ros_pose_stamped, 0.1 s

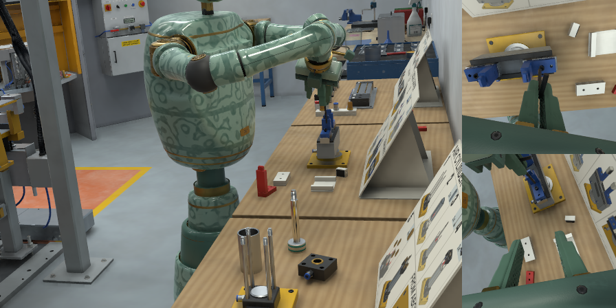R 493 -193 258, -26 56 -79, 97 15 -21, 42. L 441 -31 204, 1 3 -100, -10 -99 -3, 5. Base. Camera 1146 -1762 610, -49 82 -28, 87 49 -9
right_pose: {position: {x: 0.4927, y: -0.1928, z: 0.2580}, orientation: {x: -0.640, y: -0.696, z: -0.124, w: 0.300}}
right_gripper: {position: 0.0416}
left_pose: {position: {x: 0.4406, y: -0.0312, z: 0.2040}, orientation: {x: -0.999, y: 0.050, z: -0.006, w: 0.015}}
left_gripper: {position: 0.0045}
base: {forward: 0.0000, left: 0.0000, turn_left: 0.000}

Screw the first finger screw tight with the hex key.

right_pose: {position: {x: 0.4929, y: -0.1929, z: 0.2578}, orientation: {x: -0.641, y: -0.696, z: -0.124, w: 0.300}}
left_pose: {position: {x: 0.4414, y: -0.0311, z: 0.2049}, orientation: {x: -0.985, y: -0.172, z: -0.012, w: 0.012}}
left_gripper: {position: 0.0000}
